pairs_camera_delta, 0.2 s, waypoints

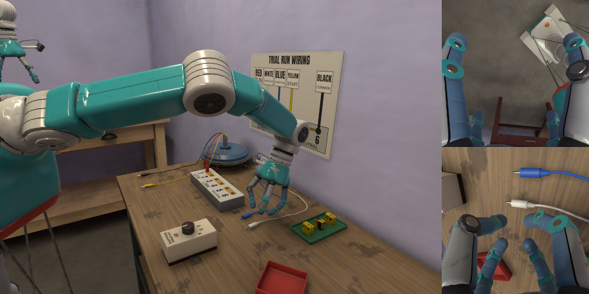R 108 160 693, -34 94 8, 92 35 -15, 31, tips 0 -22 123, 22 0 123, 0 23 123, -22 0 123. L -691 -226 895, 1 95 33, 99 4 -14, 126, tips 0 73 123, 73 0 123, 0 -73 123, -73 0 123. Base. Camera 443, -1 -94 -33

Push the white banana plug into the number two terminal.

R: position x=-1 y=+1 z=+1 rotation rx=-0.3 ry=-0.4 rz=+0.4 grip=+1 thumb thumb_x=+0 thumb_y=+0 thumb_z=+0 index index_x=+1 index_y=+0 index_z=+0 middle middle_x=+0 middle_y=+0 middle_z=+0 ring ring_x=+0 ring_y=+0 ring_z=+0 | L: position x=+0 y=+0 z=+0 | base forward=+0 left=+0 turn_left=+0.0
